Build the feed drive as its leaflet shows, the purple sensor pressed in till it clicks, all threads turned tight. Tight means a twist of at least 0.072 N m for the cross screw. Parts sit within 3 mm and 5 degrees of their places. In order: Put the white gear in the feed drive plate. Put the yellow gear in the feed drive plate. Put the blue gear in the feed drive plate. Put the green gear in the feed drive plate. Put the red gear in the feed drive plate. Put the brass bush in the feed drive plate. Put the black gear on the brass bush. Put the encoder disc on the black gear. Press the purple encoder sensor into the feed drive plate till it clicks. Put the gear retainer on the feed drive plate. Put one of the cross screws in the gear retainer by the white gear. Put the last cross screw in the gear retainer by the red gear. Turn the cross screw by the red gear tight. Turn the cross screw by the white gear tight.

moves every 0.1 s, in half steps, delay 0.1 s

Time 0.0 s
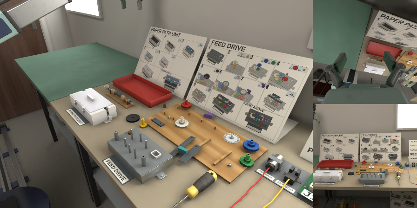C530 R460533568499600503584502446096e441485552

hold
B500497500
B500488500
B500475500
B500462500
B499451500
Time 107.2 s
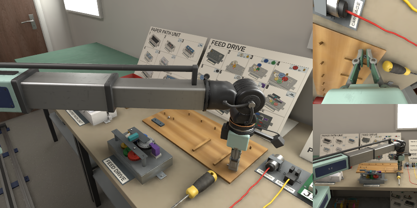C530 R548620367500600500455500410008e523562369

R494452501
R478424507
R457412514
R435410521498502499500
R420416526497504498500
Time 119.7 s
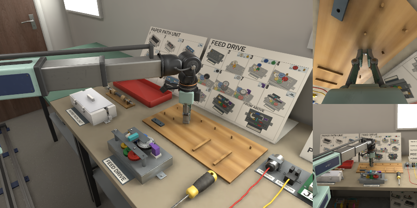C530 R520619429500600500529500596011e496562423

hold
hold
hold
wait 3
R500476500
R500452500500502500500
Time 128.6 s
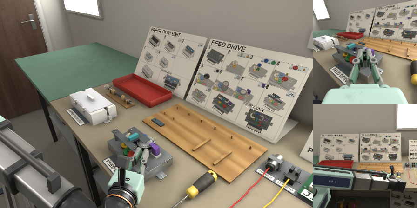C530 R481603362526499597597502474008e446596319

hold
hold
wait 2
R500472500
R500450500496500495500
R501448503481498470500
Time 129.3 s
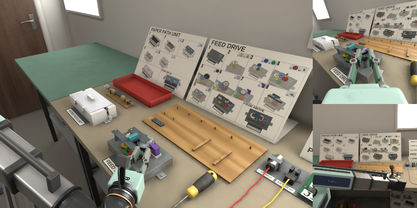C530 R481601361526499597597502474018e446596319

R501466506461496443500
R503486507445492417500
R501494506438488405500
R499500504435480400500
R501502503435472400500
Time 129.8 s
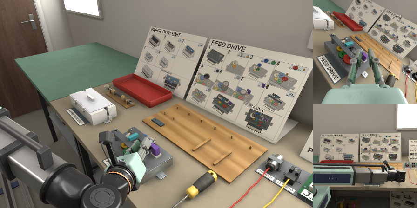C530 R481595363525518595586451487018e446582320

R501502503433464402500
R502502501434460405500
R501502503436454406500
R499502502436446409500
R499502502437440411500
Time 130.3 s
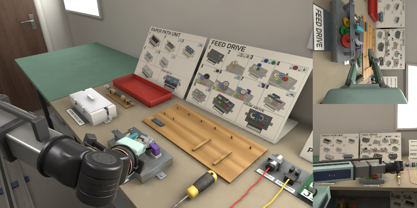C530 R481596363523546586530413539018e446569325

R502502501438434417500
R501502503438428420500
R502502501439424425500
R501502503442418429500
R500502500443414435500
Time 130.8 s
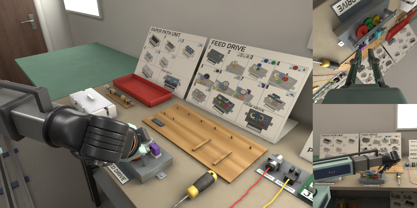C530 R481596363518570569454444569018e448557333

R501502503445410439500
R501502503444406443500
R501502503445400449500
R500500500446398454500
R500502500451394462500
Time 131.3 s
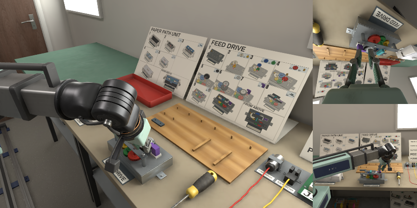C530 R481597364512588546405497530018e451549344

R500502500452392468500
R502500501452390475500
R501500503453388480500
R501500503456386487500
R500502500458390494500
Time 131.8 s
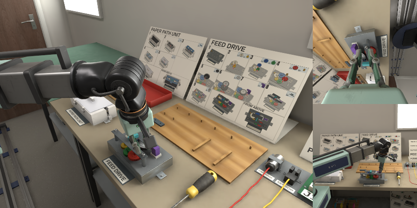C530 R482597364505598519415514450018e454544357

R500502500467406499500
R500502500474428502500
R500502500486458503500
R500502500494480501500
R500500500
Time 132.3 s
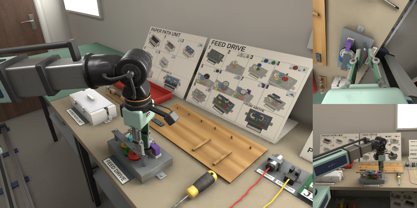C530 R482597364500600500455500411018e457543367

hold
R500500500500500500500
hold
R500506500
R502516501
R502526501
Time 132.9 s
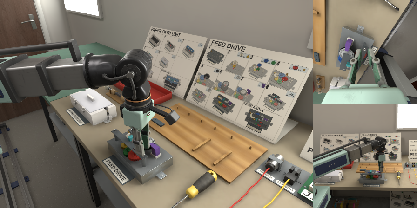C530 R482598364500600500456500410018e457543367

R502530501
R500526500
hold
R500506500
hold
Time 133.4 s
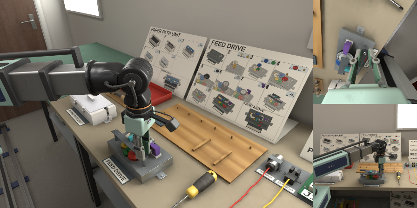C530 R482603364500600500456500410018e457547368

R500500500500500500482
hold
hold
hold
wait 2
R500500500500524500500
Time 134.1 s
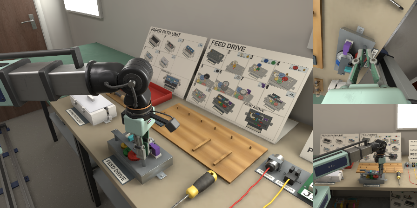C530 R482603364500600500456500410008e457548368

R500500500500566500500
R500500500500606500500
R500500500500630500500
R500500500500636500500
R502500501500638500500
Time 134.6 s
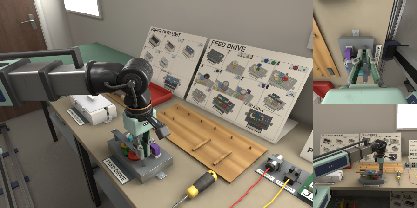C530 R482603364500600500419500441008e457548367

R502500501500638500500
R502500501500640500500
R502500501500640500500
R502500501500640500500
R502500501500638500500
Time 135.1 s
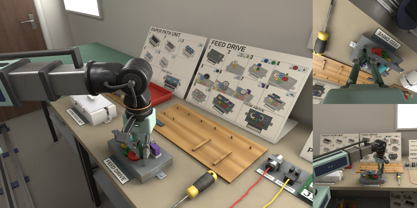C530 R482603364500600500407500538008e457548368

R502500501500638500500
R502500501500638500500
R502500501500640500500
R502500501500640500500
R502500501500640500500
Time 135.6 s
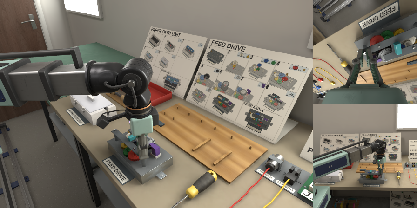C530 R481603364500600500483500599008e457548368

R503500499500638500500
R503500499500638500500
R503500499498640499500
R503500499498640499500
R503500499498640499500
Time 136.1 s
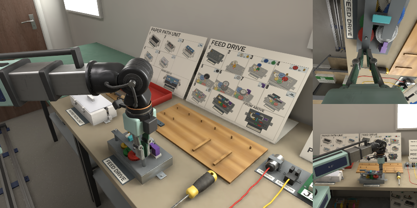C530 R482603364499600500575501567008e457548368

R503500499499638497500
R501500498499638497500
R501500498499638497500
R501500498500640500500
R501500498500640500500
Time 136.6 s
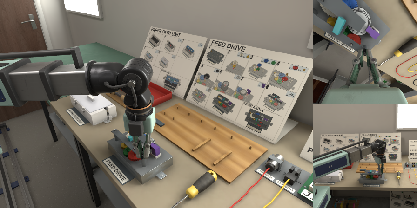C530 R482603364500600500596500472008e457548368

R500500500500640500500
R500498500500640500500
R500498500500614500500
R500498500500572500500
hold
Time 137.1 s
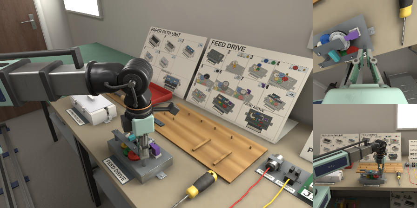C530 R482603364500600500529500404008e457548368

hold
hold
hold
hold
hold
hold
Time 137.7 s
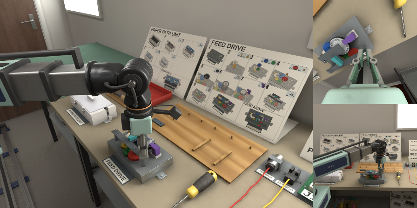C530 R482603364500600500516500401008e457548368

hold
hold
R500496500500454500510
R500496500500410500508
R500496500500374500500
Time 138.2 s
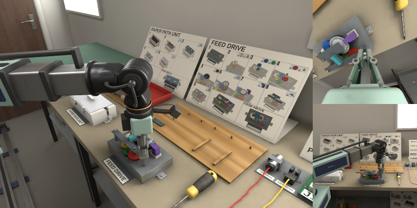C530 R482603364500600500528500404009e457548368

R500498500500364500500
R500502500500362500500
R500502500500362500500
R500500500500362500500
R500500500500360500500
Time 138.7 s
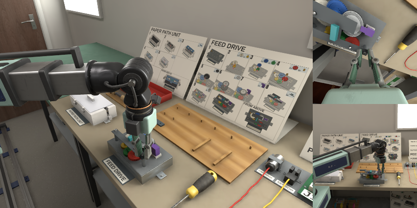C530 R482603364500600500595500470016e457547368

R500500500500360500500
R500500500500360500500
R500500500500360500500
R500500500500360500500
R500500500500360500500
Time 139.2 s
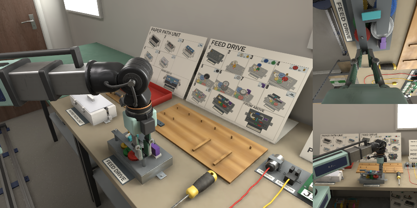C530 R482602364500600500576500565016e457547368

R500500500500362500500
R500500500500362500500
R500500500500360500500
R500500500500360500500
R500500500500360500500
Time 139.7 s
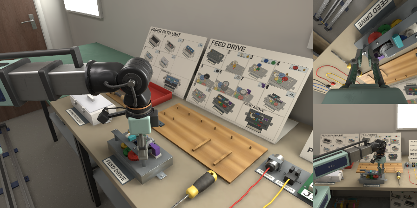C530 R482602364500600500485500599016e457547368

R500500500500362500500
R500500500500360500500
R500500500500360500500
R500500500500360500500
R500500500500362500500
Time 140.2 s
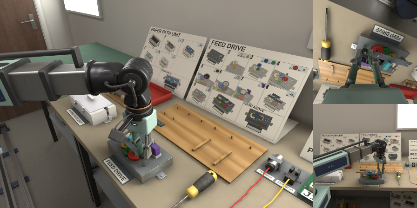C530 R482602364500600500408500539016e457547368

R500500500498362499500
R500500500498360499500
R500500500500360500500
R500500500500360500500
R500500500500368500484
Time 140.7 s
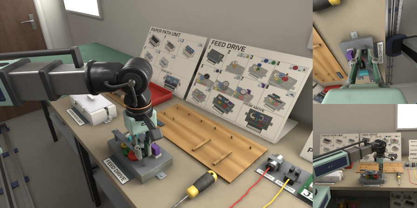C530 R482603364500600500418500442016e457547368

R500500500500406500500
R500500500500458500500
R502500501500528500500
R500500500500586500500
R500500500500622500500
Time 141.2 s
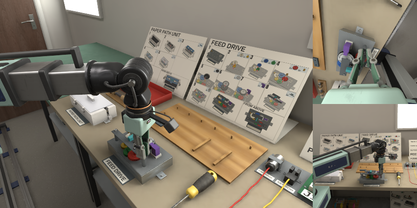C530 R482603364500600500446500416008e457547368

R500500500500636500500
R502500501500638500500
R502500501500638500500
R502500501500638500500
R502500501500640500500
